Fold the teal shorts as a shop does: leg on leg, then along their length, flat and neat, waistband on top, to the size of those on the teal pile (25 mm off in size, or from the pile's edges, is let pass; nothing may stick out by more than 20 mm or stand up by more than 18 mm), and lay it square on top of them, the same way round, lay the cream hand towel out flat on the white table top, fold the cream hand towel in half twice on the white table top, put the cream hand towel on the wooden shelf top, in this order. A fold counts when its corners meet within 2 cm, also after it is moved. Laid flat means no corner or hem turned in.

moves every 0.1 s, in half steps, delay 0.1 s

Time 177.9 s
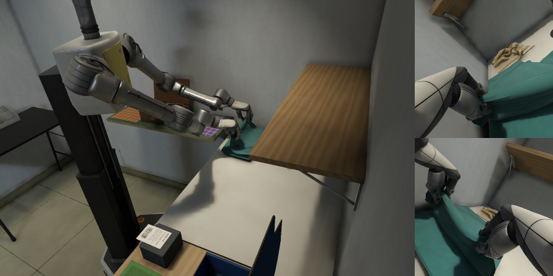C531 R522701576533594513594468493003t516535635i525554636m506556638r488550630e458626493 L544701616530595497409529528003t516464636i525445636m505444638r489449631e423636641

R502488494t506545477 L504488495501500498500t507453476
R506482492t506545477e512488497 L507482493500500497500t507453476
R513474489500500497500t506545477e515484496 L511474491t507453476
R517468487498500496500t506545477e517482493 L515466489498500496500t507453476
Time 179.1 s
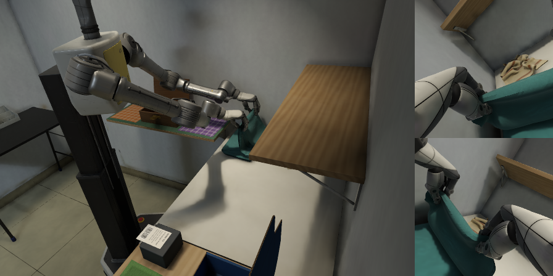C531 R533684570539592509592462494003t516535635i525554636m506556638r488550630e468616486 L555684610536593495411536527003t516464636i525445636m505444638r489449631e430633640

R522460484498500496500t506545477e517478490 L523458485t507453476
R522460484498500496500t506545477e516478492 L523458485498500496500t507453476
R524456483498500496500t506545477 L523454485499500494500t507453476
R522456484498500496500t506545477 L522454484499500494500t507453476
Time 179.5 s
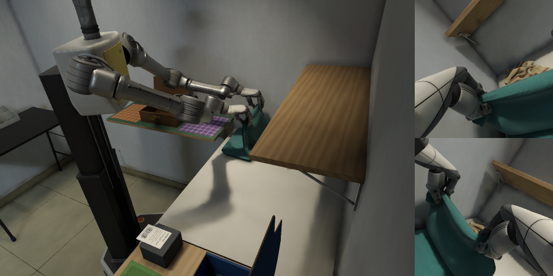C531 R539676567541591508591459495003t516535635i525554636m506556638r488550630e472611483 L561676607539592493412539526003t516464636i525445636m505444638r489449631e434631639

R522454484498500496500t506545477 L523454485498500496500t507453476
R522454484498500496500t506545477 L523454485498500496500t507453476
R523456485498500496500t506545478e515472493 L523454485498500496500t507453476
R524458483498500496500t506545478e515472493 L523456485498500496500t507453476
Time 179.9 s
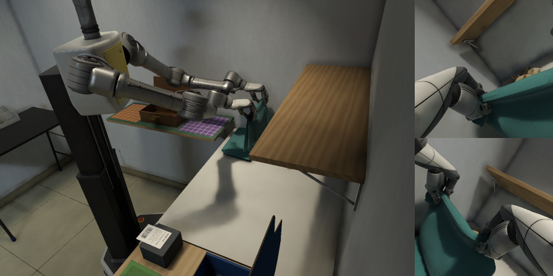C531 R544667564544590507590457495003t516535635i525554636m506556638r488550630e475606480 L567667604542591492413542526003t516464636i525445636m505444638r489449631e439629638

R526460481498500496500t506545477e513474492 L524460483t507453476
R526462481t506545477 L526464481500500497500t507453476
R527468480500500497500t506545477 L527466483t507453476
R528474481t506545478 L528472481t507453476
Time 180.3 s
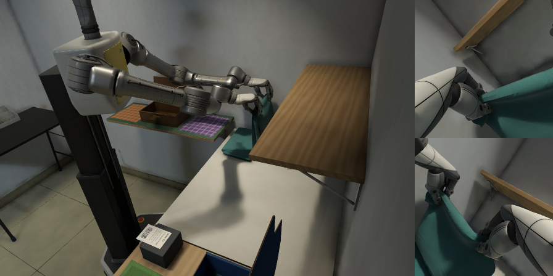C531 R551659561546589506589454496003t516535635i525554636m507556638r488550630e479601477 L573659601544590491414544525003t516464636i525445636m505444638r489449631e444626637

R531478481t506545478 L532476479498500499500t507453476
R534482477t506545478 L532482479t507453476
R531488478t506545477 L531486481t507453476
R526492481t506545477e503490500 L526490481t507453476
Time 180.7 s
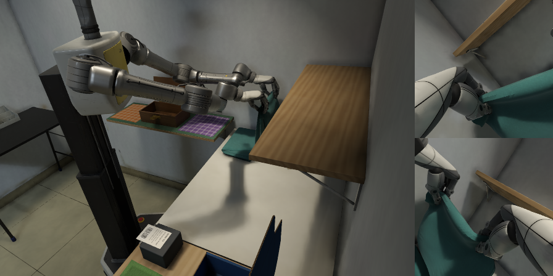C531 R558654557546588505589454496003t516536635i525554636m507556638r488550630e480598475 L580655597544589490414545525003t516464636i525445636m505444638r489449631e451622632

R518492486t506545478 L519492487t507453476
R510494490t506545478 L511494491t507453476
Rt506545478 Lt507453476
Rt506545477 L497494498t507453476
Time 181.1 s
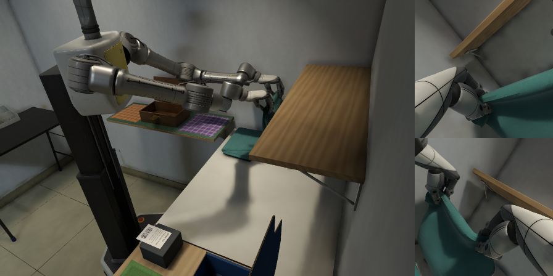C531 R563654555546588506589454496003t516536635i525554636m507556638r488550630e481596474 L585654595544589490414545525003t516464636i525445636m505444638r489449631e456621629

Rt506545477 Lt507453476
Rt506545478 Lt507453476
Rt506545478 Lt507453476
Rt506545478 Lt507453476
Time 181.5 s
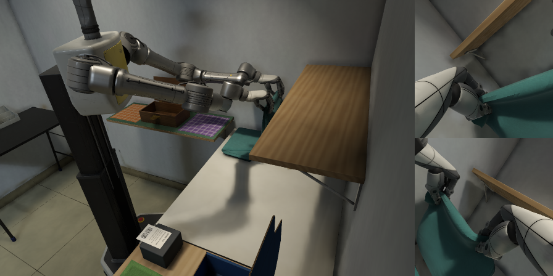C531 R563654554546588506589454496003t516536635i525554636m507556638r488550630e481596474 L585654595544589490414545525003t516464636i525445636m505444638r489449631e456621628

Rt506545477 Lt507453476
Rt506545477 Lt507453476
Rt506545478 Lt507453476
Rt506545478 Lt507453476
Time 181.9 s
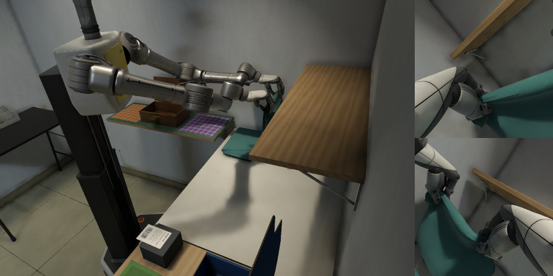C531 R563654554546588506589454496003t516536635i525554636m507556638r488550630e481596474 L585654595544589490414545525003t516464636i525445636m505444638r489449631e456621628

Rt506545478 Lt507453476
Rt506545477 Lt507453476
Rt506545477 Lt507453476
Rt506545478 Lt507453476
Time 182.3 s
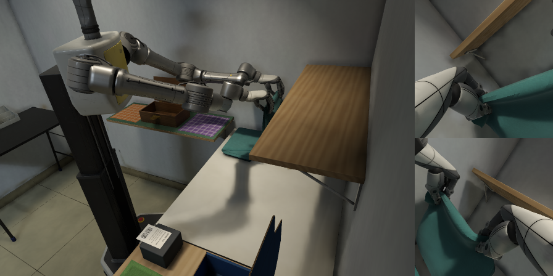C531 R563654554546588506589454496003t516536635i525554636m507556638r488550630e480596474 L585654595544589490414545525003t516464636i525445636m505444638r489449631e456621628

Rt506545478 Lt507453476
R497502498t506545478 L497502498t507453476
R497508498t506545477 L497508498t507453476
R495514496t506545477 L496514499t507453476
R494520498t506545478 L494520498t507453476
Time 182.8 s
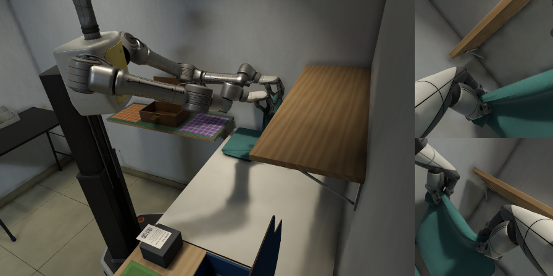C531 R563655554546588506589454496003t516536635i525554636m507556638r488550630e480597475 L585655595544589490414545525003t516464636i525445636m505444638r489449631e456621628

R494526498t506545478 L493524500t507453476
R493526500t506545478 L493526500t507453476
R490526500t506545477 L492526501t507453476
R487526501t506545477e491514516 L489526502t507453476
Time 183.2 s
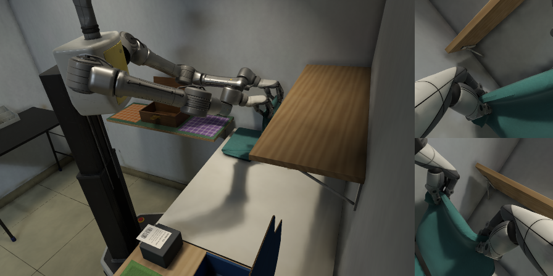C531 R562661555546588505589454496003t516536635i525554636m507556638r488550630e478601476 L585661595544589490414545525003t516464636i525445636m505444638r489449631e455623627

R483524503t506545478e493512517 L485524504t507453476
R482522504t506545478 L480522508t507453476
R478522506t506545478 L477520508t507453476
R477522508t506545477 L477520508t507453476
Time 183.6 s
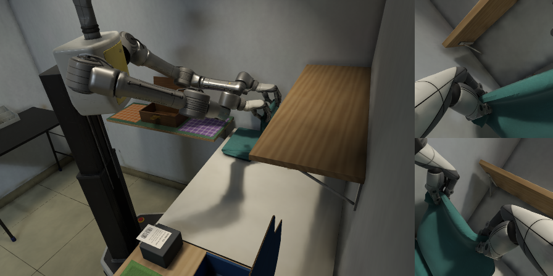C531 R560667556546588506589454495003t516536635i525554636m507556638r488550630e477604478 L582667597544589490414545525003t516464636i525445636m505444638r489449631e453626626

R477522508t506545477 L478520506t507453476
R478522506t506545478 L478522506t507453476
R479522505t506545478 L480522508t507453476
R478522506t506545478 L480522508502500501500t507453476
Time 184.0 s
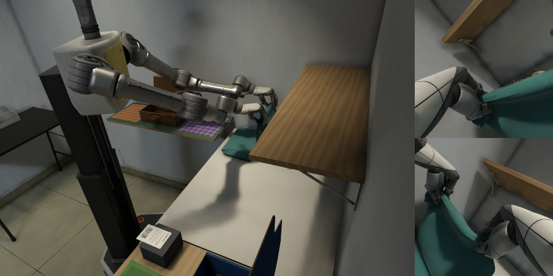C531 R555672558546588505589454496003t516536635i525554636m507556638r488550630e474608480 L578672599544589490414545525003t516464636i525445636m505444638r489449631e449629627

R477520508500500503500t506545477 L477522508t507453476
R478520506t506545477 L477520508t507453476
R478520506t506545478e491510516 L477520508500500503500t507453476
R477522508502500501500t506545478 L477520508t507453476
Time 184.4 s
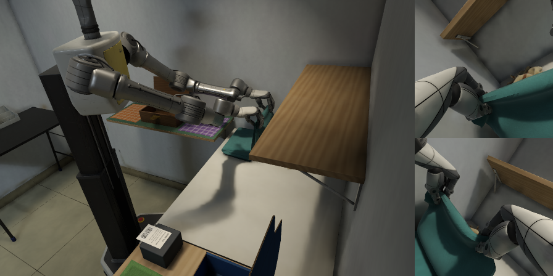C531 R551678560545589506589455495003t516536635i525554636m507556638r488550630e472611482 L573678601543590491414544525003t516464636i525445636m505444638r489449631e445632628

R477520508t506545478 L479518509502500501500t507453476
R475520507500498503500t506545477 L477520508502500501500t507453476
R475518507500498503500t506545477 L477518508500500503500t507453476
R476518510500500503500t506545477 L477516508500500503500t507453476
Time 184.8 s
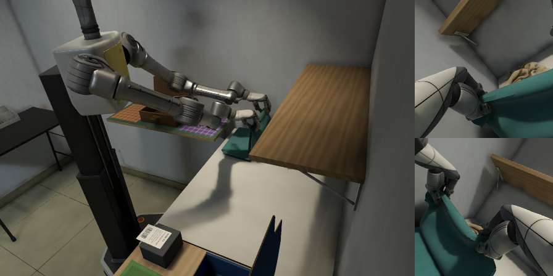C531 R547683563544590507590456496003t516535635i525554636m507556638r488550630e470614484 L569683603542590492413542526003t516464636i525445636m505444638r489449631e441634629

R476516510500500503500t506545478 L476518510503500502500t507453476
R476516510502500501500t506545478 L475518511t507453476
R474516509503500502500t506545477 L476514510500500503500t507453476
R474514509502500504500t506545477 L476514510500500503500t507453476
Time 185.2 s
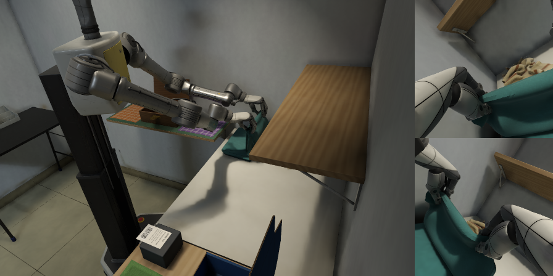C531 R542687565543590507590458495003t516535635i525554636m507556638r488550630e468617486 L564687606540591493412541526003t516464636i525445636m505444638r489449631e438635631

R474512509t506545477e492504514 L476512510502500504500t507453476
R474512509500500503500t506545477 L473512510t507453476
R473510510502500504500t506545477 L472510512502500504500t507453476
R470508511502500504500t506545477 L472510512t507453476
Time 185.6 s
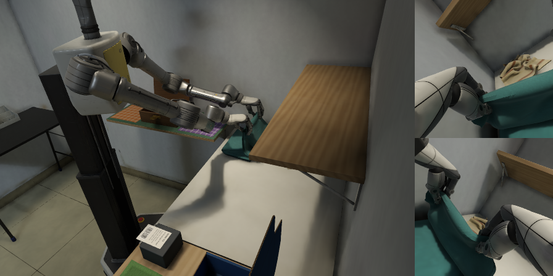C531 R537691568540591508592460494003t516535635i525554636m507556638r488550630e466619488 L559691608538592494411538526003t516464636i525445636m505444638r489449631e434636633

R469508512502500504500t506545477 L472506512502502504500t507453476
R470510511502500504500t506545477 L472508512t507453476
R473510510502500504500t506545477 L473508513502500504500t507453476
R473510510502500504500t506545477 L473512513502500504500t507453476
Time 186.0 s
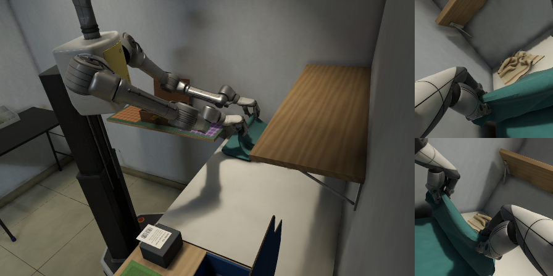C531 R531693571538592510593463494003t516535635i525554636m507556638r488550630e464621489 L554693611536593495411536528003t516464636i525445636m505444638r489449631e430636637

R473512510502500504500t506545477 L473512510502500504500t507453476
R474514509502500504500t506545477 L474514509502500504500t507453476
R476516510502500504500t506545477e489506515 L476516510502500504500t507453476
R476516510t506545477e491504516 L476516510502500504500t507453476
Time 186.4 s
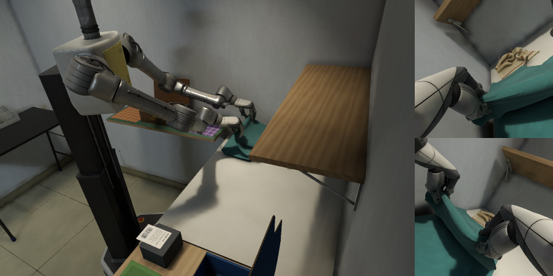C531 R526697573535593511594466493003t516535635i525554636m506556638r488550630e461624491 L548697614533594496410533528003t516464636i525445636m505444638r489449631e426636639

R477514508500500503500t506545477 L479514509502500504500t507453476
R482512504502500504500t506545477 L483512507502500504500t507453476
R486510502t506545477 L486510505t507453476
R489506502t506545477 L489506502t507453476
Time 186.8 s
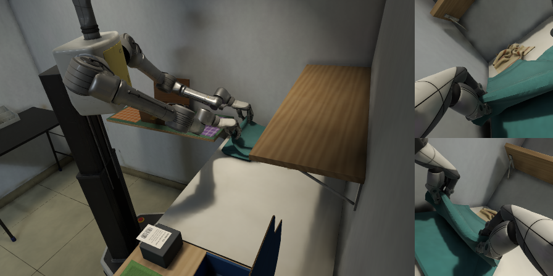C531 R522700576533594512594468493003t516535635i525554636m506556638r488550630e459625493 L544700616530595498409530528003t516464636i525445636m505444638r489449631e423637640

R493502500t506545477 Lt507453476
Rt506545477 Lt507453476
Rt506545477 Lt507453476
Rt506545477 Lt507453476
Rt506545477 Lt507453476
Rt506545477 Lt507453476
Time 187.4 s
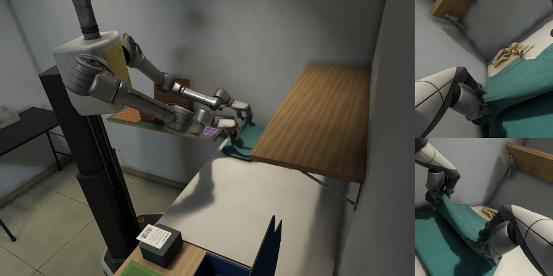C531 R521701576533594512594468493003t516535635i525554636m506556638r488550630e458626493 L544701616530595498409530528003t516464636i525445636m505444638r489449631e422637640

Rt506545477 Lt507453476
Rt506545477 Lt507453476
Rt506545477 Lt507453476
Rt506545477 Lt507453476
Rt506545477 Lt507453476
Rt506545477 Lt507453476
Rt506545477 Lt507453476
Rt506545477 Lt507453476
Rt506545477 Lt507453476
Rt506545477 Lt507453476
Rt506545477 Lt507453476
Rt506545477 Lt507453476
Rt506545477 Lt507453476
Rt506545477 Lt507453476
Rt506545477 Lt507453476
Rt506545477 Lt507453476
Rt506545477 Lt507453476
Rt506545477 Lt507453476
R497498498t506545477 L497498500t507453476
R493500500t506545477 L494500501t507453476
R490502500t506545477 L492502501t507453476
R489506502500500503500t506545477 L489506502502500501500t507453476
R488508503t506545477 L488508503t507453476
